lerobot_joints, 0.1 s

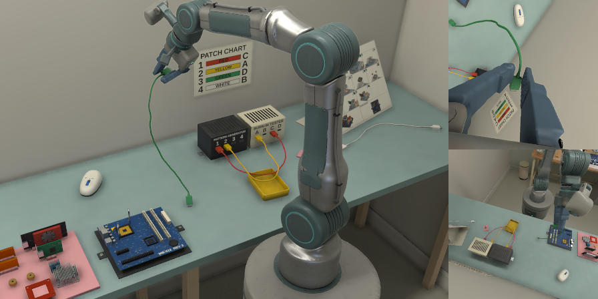R joints -29 -1 100 1 44 83, 519 274 1246, 52 30 -80, 64 49 59, 17. Torso joints 137. Base. Camera -843 512 1909, 79 -25 -56, -29 -96 2
{"j1.pos": -29.0, "j2.pos": -0.8, "j3.pos": 100.3, "j4.pos": 0.8, "j5.pos": 43.9, "j6.pos": 82.5, "grip.pos": 19, "t1.pos": 136.9, "forward.pos": 0.0, "left.pos": 0.0, "turn_left.pos": 0.0}

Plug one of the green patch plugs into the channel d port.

{"j1.pos": -25.5, "j2.pos": -3.1, "j3.pos": 99.0, "j4.pos": -0.2, "j5.pos": 46.7, "j6.pos": 93.3, "grip.pos": 1, "t1.pos": 136.9, "forward.pos": 0.2, "left.pos": -0.2, "turn_left.pos": 0.0}
